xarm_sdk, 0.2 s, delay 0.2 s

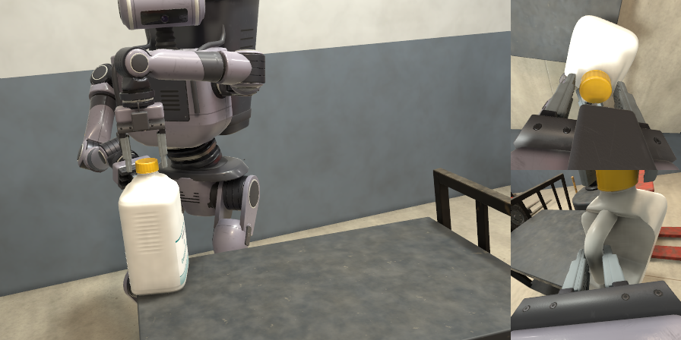R 506 232 180, 41 86 -31, 90 -43 0, 24. L 567 263 265, 1 1 -100, 59 -81 0, 61. Camera 1406 915 536, -87 -41 -28, -41 91 -7
right.set_servo_cartesian([506.4, 232.2, 179.8, 179.7, -72.1, 65.0])
right.set_gripper_position(217)
left.set_servo_cartesian([566.9, 263.2, 265.3, -179.9, -0.6, 35.9])
left.set_gripper_position(553)

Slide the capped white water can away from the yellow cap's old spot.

right.set_servo_cartesian([507.0, 231.2, 179.8, 179.7, -72.2, 65.2])
right.set_gripper_position(471)
left.set_servo_cartesian([566.9, 263.3, 265.3, -179.9, -0.6, 35.4])
left.set_gripper_position(637)
